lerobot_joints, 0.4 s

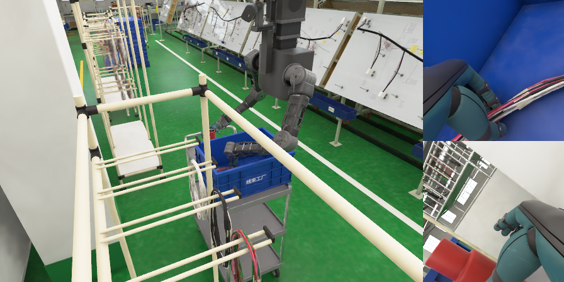R joints -27 19 7 81 141 -55 -41, 360 -270 1031, 30 95 1, 95 -30 0, 96, tips 15 -12 123, 21 106 124, 4 106 125, -13 107 122. L joints 27 23 -73 80 69 -60 -80, 318 19 896, 5 7 -100, 54 84 9, 12, tips 15 -29 125, 22 -57 126, 4 -57 126, -13 -55 122. Torso joints 641. Base. Camera 981 1345 1972, -31 -81 -50, -92 39 -5
{"right_j1.pos": -27.1, "right_j2.pos": 18.9, "right_j3.pos": 7.0, "right_j4.pos": 81.3, "right_j5.pos": 141.3, "right_j6.pos": -54.8, "right_j7.pos": -41.4, "right_grip.pos": 100, "right_thumb_x.pos": 15.0, "right_thumb_y.pos": -12.1, "right_thumb_z.pos": 123.1, "right_index_x.pos": 21.1, "right_index_y.pos": 105.7, "right_index_z.pos": 124.2, "right_middle_x.pos": 4.0, "right_middle_y.pos": 106.4, "right_middle_z.pos": 125.3, "right_ring_x.pos": -12.5, "right_ring_y.pos": 106.7, "right_ring_z.pos": 121.6, "left_j1.pos": 27.2, "left_j2.pos": 22.9, "left_j3.pos": -72.8, "left_j4.pos": 79.6, "left_j5.pos": 68.7, "left_j6.pos": -59.8, "left_j7.pos": -79.6, "left_grip.pos": 13, "left_thumb_x.pos": 15.3, "left_thumb_y.pos": -29.3, "left_thumb_z.pos": 124.6, "left_index_x.pos": 21.8, "left_index_y.pos": -56.8, "left_index_z.pos": 125.7, "left_middle_x.pos": 4.3, "left_middle_y.pos": -56.9, "left_middle_z.pos": 125.5, "left_ring_x.pos": -12.6, "left_ring_y.pos": -55.5, "left_ring_z.pos": 121.5, "t1.pos": 640.7, "forward.pos": 0.0, "left.pos": 0.0, "turn_left.pos": 0.0}

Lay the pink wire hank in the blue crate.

{"right_j1.pos": -23.1, "right_j2.pos": 15.5, "right_j3.pos": 4.0, "right_j4.pos": 78.0, "right_j5.pos": 138.8, "right_j6.pos": -53.4, "right_j7.pos": -43.3, "right_grip.pos": 100, "right_thumb_x.pos": 14.9, "right_thumb_y.pos": -12.0, "right_thumb_z.pos": 123.1, "right_index_x.pos": 21.1, "right_index_y.pos": 105.6, "right_index_z.pos": 124.3, "right_middle_x.pos": 3.9, "right_middle_y.pos": 106.3, "right_middle_z.pos": 125.3, "right_ring_x.pos": -12.6, "right_ring_y.pos": 106.7, "right_ring_z.pos": 121.6, "left_j1.pos": 27.1, "left_j2.pos": 22.9, "left_j3.pos": -72.9, "left_j4.pos": 79.4, "left_j5.pos": 68.5, "left_j6.pos": -59.6, "left_j7.pos": -79.6, "left_grip.pos": 21, "left_thumb_x.pos": 15.3, "left_thumb_y.pos": -24.5, "left_thumb_z.pos": 124.7, "left_index_x.pos": 21.4, "left_index_y.pos": -61.7, "left_index_z.pos": 125.3, "left_middle_x.pos": 4.3, "left_middle_y.pos": -61.8, "left_middle_z.pos": 125.5, "left_ring_x.pos": -12.8, "left_ring_y.pos": -59.1, "left_ring_z.pos": 121.6, "t1.pos": 640.4, "forward.pos": 0.0, "left.pos": 0.1, "turn_left.pos": 0.0}
